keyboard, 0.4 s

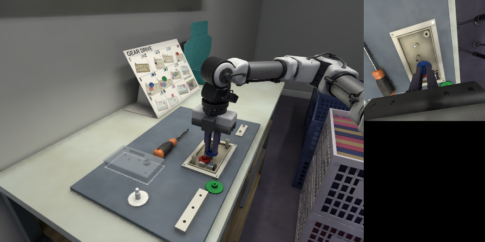R 84 363 519, -1 100 1, 86 1 -51, 12. Camera 418, 0 47 88, 100 0 0

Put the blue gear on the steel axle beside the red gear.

> f8 x12
